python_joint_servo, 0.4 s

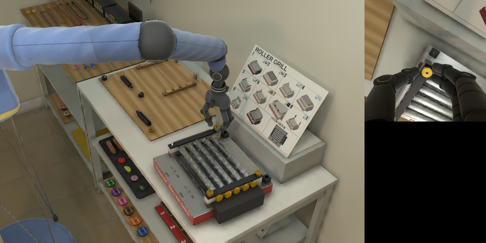R joints 105 49 -134 82 -58 14 -164, 823 -544 1020, 0 1 -100, 29 -96 0, 29, tips 0 -26 177, 15 25 178, -15 25 178. Torso joints 905. Base. Camera -150 -1535 2160, 48 61 -63, 78 -62 0
arm.servo_j([1.835, 0.859, -2.344, 1.432, -1.019, 0.242, -2.860])
arm.gripper.move(0.029)
arm.move_thumb(0.000, -0.026, 0.177)
arm.move_index(0.015, 0.025, 0.178)
arm.move_middle(-0.015, 0.025, 0.178)
torso.move(0.905)
base.move(0.000, 0.000, 0.000)

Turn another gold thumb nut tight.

arm.servo_j([1.834, 0.855, -2.344, 1.432, -1.023, 0.235, -2.852])
arm.gripper.move(0.022)
arm.move_thumb(0.000, -0.020, 0.177)
arm.move_index(0.015, 0.021, 0.179)
arm.move_middle(-0.015, 0.021, 0.179)
